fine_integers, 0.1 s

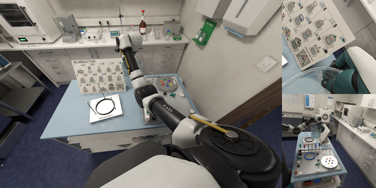R 642 -198 274, -17 1 -99, 97 20 -16, 0, tips 16 38 124, 21 51 126, 6 50 125, -11 44 120, -27 49 109. Base. Head -25 50. Camera 65 -34 688, 58 -27 -77, -42 -91 0
64235,-19790,27420,-18965,-23199,1479,0,1583,3839,12383,2083,5100,12580,559,4975,12487,-1133,4447,12023,-2720,4905,10916,0,0,0,-4367,8714

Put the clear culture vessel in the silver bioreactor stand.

64146,-19922,27553,-18933,-23151,1549,0,1880,7035,10781,1900,2999,11552,513,4085,11991,-1145,4326,11913,-2712,4902,10917,-601,-655,765,-4347,8715
